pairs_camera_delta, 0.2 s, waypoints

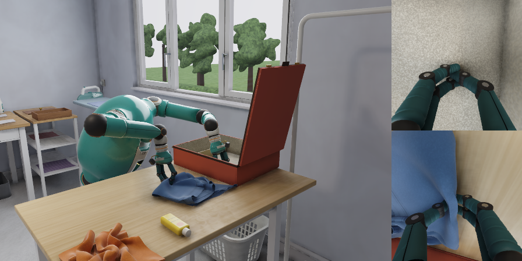R -130 235 1499, 16 98 15, -80 4 60, 3, tips 0 -20 144, 12 0 145, -12 -1 144. L 141 198 1668, 27 96 -3, -72 18 -67, 0, tips 0 -5 139, 12 -2 145, -12 11 137. Base. Camera 624, -1 -97 -25

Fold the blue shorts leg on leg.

R: position x=+3 y=+2 z=-2 rotation rx=+0.1 ry=-0.3 rz=+0.6 grip=-3 thumb thumb_x=+0 thumb_y=+26 thumb_z=-12 index index_x=+0 index_y=-18 index_z=-11 middle middle_x=+0 middle_y=-17 middle_z=-10 | L: position x=+1 y=+20 z=+9 rotation rx=+1.2 ry=-0.3 rz=+0.4 grip=+1 thumb thumb_x=+0 thumb_y=+4 thumb_z=+4 index index_x=+0 index_y=+1 index_z=+0 middle middle_x=+0 middle_y=-10 middle_z=+8 | base forward=+0 left=+0 turn_left=+0.0
